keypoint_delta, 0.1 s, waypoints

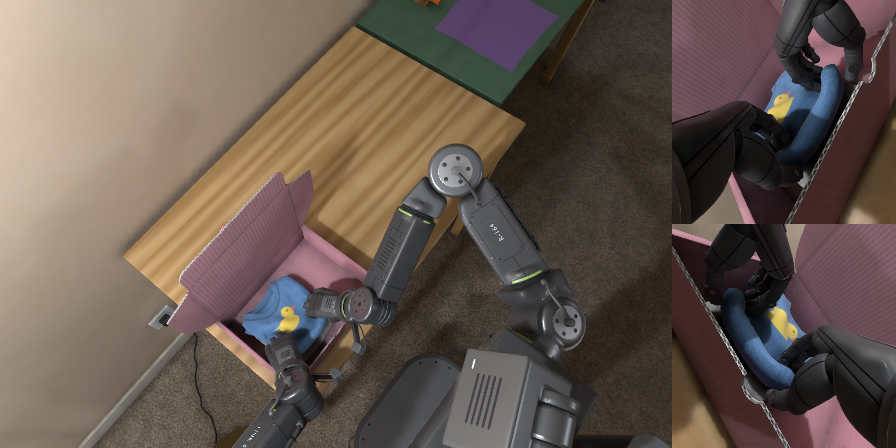R -71 1069 237, -6 100 5, -96 -7 26, 26, tips 12 20 104, 18 59 105, 4 59 105, -10 59 102, -24 61 92. L -138 1069 157, -5 100 5, 42 7 -91, 28, tips 12 -19 105, 18 -59 105, 3 -62 105, -11 -60 102, -23 -60 92. Base. Camera 1116, -4 92 40, 100 4 0

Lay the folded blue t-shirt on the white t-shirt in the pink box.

R499485500495501501504501499t500500500i500500500m500500500r500499500l500500500 L500486501497499504500499496t500500500i500500500m501503500r500500500l500501500 B500501500
